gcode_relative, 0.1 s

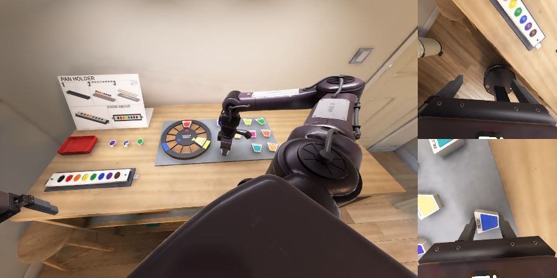R 353 -410 29, 0 0 -100, -53 84 0, 49. L 454 235 227, 0 0 -100, 0 -100 0, 110. Base. Head -44 50. Camera 110 -55 622, 46 -44 -77, -69 -72 0

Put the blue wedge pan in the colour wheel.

T1 G91 G1 X0.3 Y-0.1 Z3.0 A0.0 B0.0 C0.0 S36.0
